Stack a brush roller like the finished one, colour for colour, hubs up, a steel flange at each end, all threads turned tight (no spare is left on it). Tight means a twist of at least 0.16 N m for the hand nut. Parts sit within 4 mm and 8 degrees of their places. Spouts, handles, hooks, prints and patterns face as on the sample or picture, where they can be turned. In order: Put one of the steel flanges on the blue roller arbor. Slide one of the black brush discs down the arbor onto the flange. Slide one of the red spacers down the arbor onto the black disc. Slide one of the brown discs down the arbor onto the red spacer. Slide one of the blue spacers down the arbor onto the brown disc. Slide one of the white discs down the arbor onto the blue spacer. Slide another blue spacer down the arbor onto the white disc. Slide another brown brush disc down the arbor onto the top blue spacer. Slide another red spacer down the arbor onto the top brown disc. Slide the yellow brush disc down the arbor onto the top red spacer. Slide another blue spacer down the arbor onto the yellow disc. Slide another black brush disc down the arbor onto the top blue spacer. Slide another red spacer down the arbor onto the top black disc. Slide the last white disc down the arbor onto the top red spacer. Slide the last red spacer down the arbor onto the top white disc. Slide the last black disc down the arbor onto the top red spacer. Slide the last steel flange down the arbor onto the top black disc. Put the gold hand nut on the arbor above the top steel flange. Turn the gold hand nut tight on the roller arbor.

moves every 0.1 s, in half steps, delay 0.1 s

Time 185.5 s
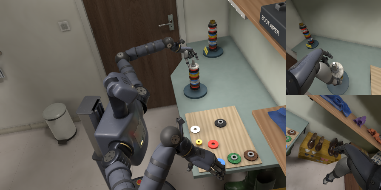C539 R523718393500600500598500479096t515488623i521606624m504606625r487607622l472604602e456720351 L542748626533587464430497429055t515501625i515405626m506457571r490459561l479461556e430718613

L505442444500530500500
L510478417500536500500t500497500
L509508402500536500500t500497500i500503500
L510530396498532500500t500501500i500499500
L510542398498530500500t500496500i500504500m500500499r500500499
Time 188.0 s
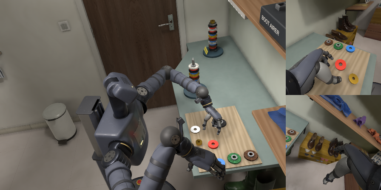C539 R523718393500600500598500479096t515488623i521606624m504606625r487607622l472604602e456720351 L550795507469587462418496558045t515494625i515412626m506457575r490460566l479461559e498754605

L501522464500512500500
hold
hold
hold
L500500500
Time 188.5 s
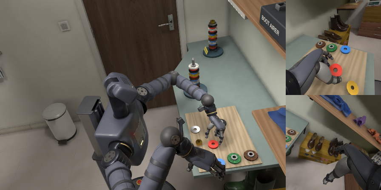C539 R523718393500600500598500479096t515488623i521606624m504606625r487607622l472604602e456720351 L550801498466587466425496566045t515494625i515412626m506457575r490460566l479461559e505758599

L500504500
L500520500
L500536500
L500538500
L500532500t500497500i500504500
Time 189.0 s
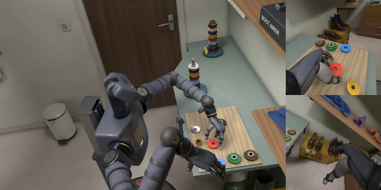C539 R523718393500600500598500479096t515488623i521606624m504606625r487607622l472604602e456720351 L550805498466587465425496566045t515494625i515412626m506457575r490460566l479461559e505760598

L500520500
Li500504500
Lt500498500i500504500
Lt500497500i500504500
Li500504500
Lt500497500i500504500
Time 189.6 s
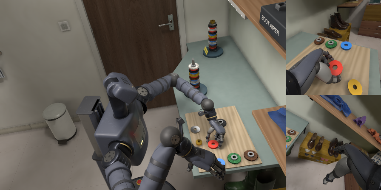C539 R523718393500600500598500479096t515488623i521606624m504606625r487607622l472604602e456720351 L550809498466587465425497566038t515490625i515418626m506457575r490460566l479461559e505762598

Lt500497500i500505500
hold
Lt500499500i500502500
Lt500494499i500506499m500500498r500500499l500500499
Lt501489499i501511499m500500497r500500497l501500497
Lt501489499i501512499m500500497
L500496500t500487499i501514498m500500497r500500497l501499497
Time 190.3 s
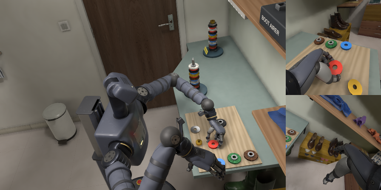C539 R523718393500600500598500479096t515488623i521606624m504606625r487607622l472604602e456720351 L550809498466587465425497566034t515488624i515421626m506456573r490460565l479461558e505762598

L498480500m500500497r500500497l501500498
L500458504m500500497l500500498
L498434520500496498500t501486498m500500497r500500497l500500498
L496418540500490498500
L494422566500484500500m500500497r500499497l500499498
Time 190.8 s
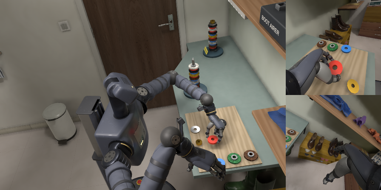C539 R523718393500600500598500479096t515488623i521606624m504606625r487607622l472604602e456720351 L550799501467588465423497564033t515488624i515422625m506456568r490460560l479460554e504758600

L494434588498480502500
L493444598498476502500t501487499m500500497l500499498
L492446600500476500500r499499498
L493444598500478500500
L493442598500478500500m500499499l500499499
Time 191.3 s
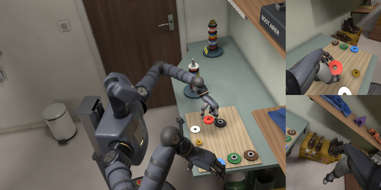C539 R523718393500600500598500479096t515488623i521606624m504606625r487607622l472604602e456720351 L549782525475587458412498547034t515488624i515422625m506456564r490459557l479459552e486745613

L493444598500476502500
L493444598500476502500t501486499m500499499r500498499
L493444598500476500500e425466509
L493444598502476500500
L493446598500478500500
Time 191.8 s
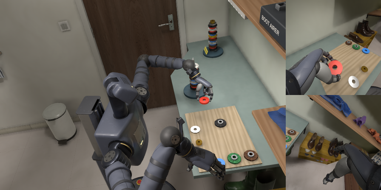C539 R523718393500600500598500479096t515488623i521606624m504606625r487607622l472604602e456720351 L547766551485587453403498526034t515488624i515422625m506455563r490457556l478458551e463732619

L493444598500478500500
L493444598500476500500
L493444598500476502500
L493444596500476500500
L493446596502476500500
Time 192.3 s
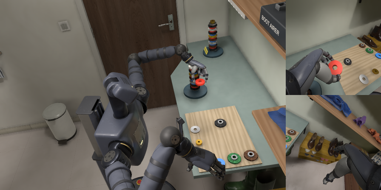C539 R523718393500600500598500479096t515488623i521606624m504606625r487607622l472604602e456720351 L545751577496587451400497504034t515488624i515422625m506455563r490457556l478458551e448727618

L493446598502478500500
L493448598500478502500
L492454600500476500500
L492462604500474500500
L490474608502474500500
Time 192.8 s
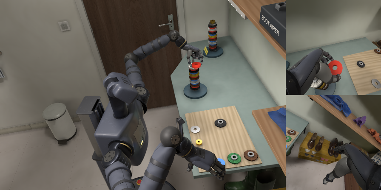C539 R523718393500600500598500479096t515488623i521606624m504606625r487607622l472604602e456720351 L544738604507587451402497482034t515488624i515422625m506455563r490457556l478458551e443724618

L490486604502476500500
L494496584500482500500
L496502558500488500500
L499502528
hold
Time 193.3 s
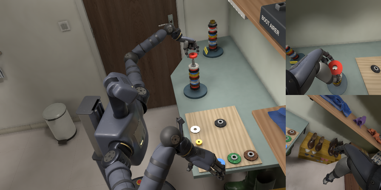C539 R523718393500600500598500479096t515488623i521606624m504606625r487607622l472604602e456720351 L542735626515587453406497466034t515488624i515422625m506455563r490457556l478458551e442723617

hold
hold
L500516500
L500530500
L500534500
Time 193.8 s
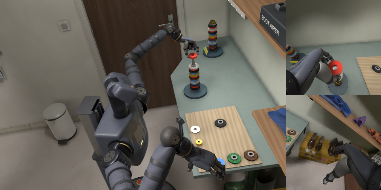C539 R523718393500600500598500479096t515488623i521606624m504606625r487607622l472604602e456720351 L543738626514587454406497466034t515488624i515422625m506455563r490457556l478458551e442724617

L500530500500498500500
L500526500
L500526500
L500532500
L500540500
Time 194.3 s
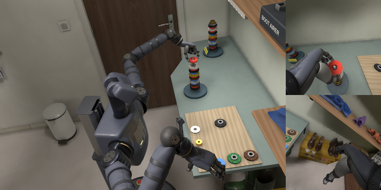C539 R523718393500600500598500479096t515488623i521606624m504606625r487607622l472604602e456720351 L543745626515587454406497465034t515488624i515422625m506455563r490457556l478458551e440725617

L500536500
L500526500
L498512498
L498504498
hold
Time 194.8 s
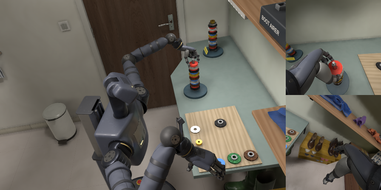C539 R523718393500600500598500479096t515488623i521606624m504606625r487607622l472604602e456720351 L543752626515587454406497465034t515488624i515422625m506455563r490457556l478458551e438726617

hold
L500498500t500493499i500506499
L498498500t500499500i500500501
Lt500502500i500499500
Lt500503500i500498500
L500498500t500504500i500497499
Lt500506500i500492500m500501503r500501502l500501501
Lt500499500i500498500m500501507r500504503l501503503
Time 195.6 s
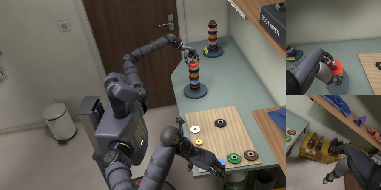C539 R523718393500600500598500479096t515488623i521606624m504606625r487607622l472604602e456720351 L542752626515587454406497465039t515491624i515419625m506455563r490457556l478458551e438726617

L500484500t500506500i500492500m500502507r500501505l501502505
L498458500t500508500i500490500m500500506r500501504
L501432494500504500500m500500505r500499505l500500502
L506412484500508500500l500500503
L514432457500514500500r500500503
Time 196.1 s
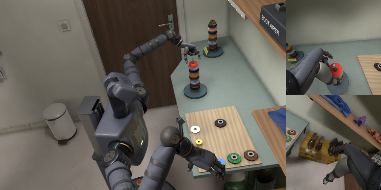C539 R523718393500600500598500479096t515488623i521606624m504606625r487607622l472604602e456720351 L542746626515587454406497465052t515499625i515407626m506457571r490459561l479461555e440725617

L526474422500516500500r500500502l500500503
L531514403500518500500
L531538403500518500500r500501501
L529556408498516500500r500501501l501500501
L526566416498514500500
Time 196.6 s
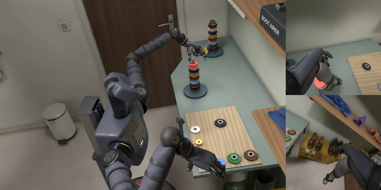C539 R523718393500600500598500479096t515488623i521606624m504606625r487607622l472604602e456720351 L548739606507588452402497480056t515501624i515404626m506457574r490459565l478461559e446725618

L526572420500514500500
L526572420500514500500
L524572420500516500500
L524574420500516500500
L526574422500514498500
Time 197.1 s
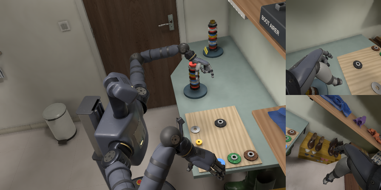C539 R523718393500600500598500479096t515488623i521606624m504606625r487607622l472604602e456720351 L555758584500588452400497494056t515501624i515404626m506457574r490460566l479461560e452727619

L526574422500514498500
L524572420500514500500
L524572420498514500500
L526574422498516500500
L526574422500516500500
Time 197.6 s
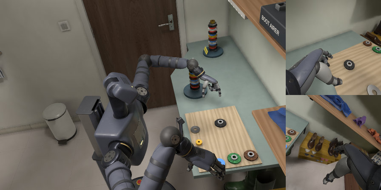C539 R523718393500600500598500479096t515488623i521606624m504606625r487607622l472604602e456720351 L561776565494587452400497506056t515501624i515404626m506457574r490460566l479461560e466733619

L526572422500514500500
L524572422500514500500
L521562432500512498500
L515546449500510498500
L509526471
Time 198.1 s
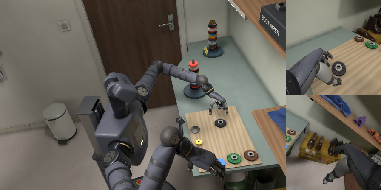C539 R523718393500600500598500479096t515488623i521606624m504606625r487607622l472604602e456720351 L567797542487587453402497522056t515501624i515404626m506457574r490460566l479461560e483745614

L503512488
hold
hold
hold
hold
L500518500
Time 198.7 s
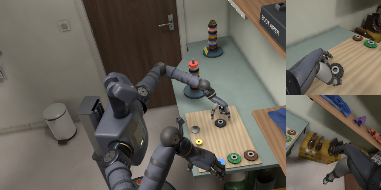C539 R523718393500600500598500479096t515488623i521606624m504606625r487607622l472604602e456720351 L569801538486587453403497524056t515501624i515404626m506457574r490460566l479461560e487748612

L500536500
L500542502
L500534502t500496500i500503500
L498520500t500495500i500504500
L500508498i500504500
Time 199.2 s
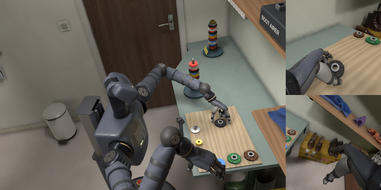C539 R523718393500600500598500479096t515488623i521606624m504606625r487607622l472604602e456720351 L569809538486587453403497524055t515501624i515405626m506457574r490460566l479461560e487750612

Lt500496500i500504500
Lt500496500i500504500
Lt500496500
Lt500496500i500504500
Lt500496500i500505500
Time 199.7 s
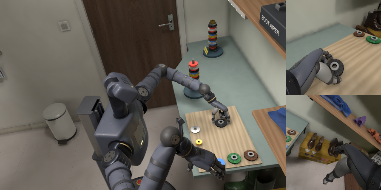C539 R523718393500600500598500479096t515488623i521606624m504606625r487607622l472604602e456720351 L569809538487587453403498524046t515494624i515410625m506457574r490460566l479461560e487750612

Lt500501500
Lt500497500
Lt501492500i501509501m500500498r500499498l500500498
Lt501487499i501512500m500500497r500500497
Li501513500m500500497l501500497
L498498500t500488500i500514500m500500497r500500497
L498484500m500500497r500500497l501499497
L500464502m500500497r500500497
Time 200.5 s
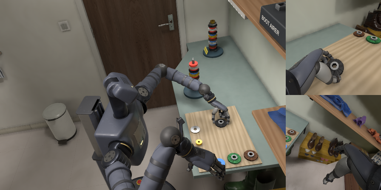C539 R523718393500600500598500479096t515488623i521606624m504606625r487607622l472604602e456720351 L568809538486587453403497524042t515491624i515412625m506457570r490460562l479461556e487750612

L499436510500498500500t501487499i501513500m500500497r500500497l500500498
L494416524500494500500m500500497r500500497l500500498
L483414547500484500500
L476420566500476500500m500500497r500499498l500499498
L473426576500472500500
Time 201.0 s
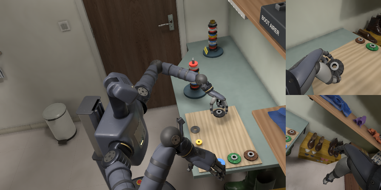C539 R523718393500600500598500479096t515488623i521606624m504606625r487607622l472604602e456720351 L566791545490587452401497515042t515492624i515412625m506456565r490460558l479460553e481743615

L474428578500472502500
L474430578500472502500m500499499r499499499l500499499e429462511
L474430578500472500500
L473430576500472500500
L473430576500472500500r500499499
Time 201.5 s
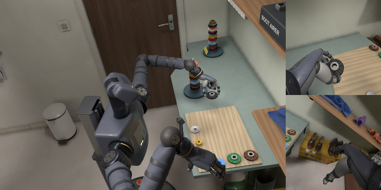C539 R523718393500600500598500479096t515488623i521606624m504606625r487607622l472604602e456720351 L560772567503587451401497489042t515492624i515412625m506456563r490458557l478458551e461731619

L474428578500472500500
L474430578500472500500
L474430578500472500500
L475430576500472500500
L475430576500472502500e466492495
